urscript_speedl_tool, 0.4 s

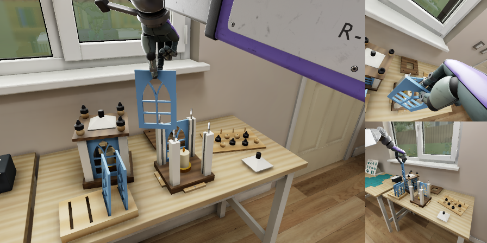R -65 148 569, 0 100 -1, 12 1 99, 0, tips 15 40 121, 23 55 121, 6 56 122, -8 29 64, -17 31 56. Base. Camera 550, 0 44 90, 100 -1 0

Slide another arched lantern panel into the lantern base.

speedl(in_tool([-0.168, 0.118, 0.006, -0.04, 0.02, -1.04]), a=5)
rq_move(255)
set_thumb([0.000, 0.000, 0.000])
set_index([0.000, 0.000, 0.000])
set_middle([0.000, 0.000, 0.000])
set_ring([0.000, 0.000, 0.000])
set_little([0.000, 0.000, 0.000])
set_base([0.000, 0.000, 0.000])
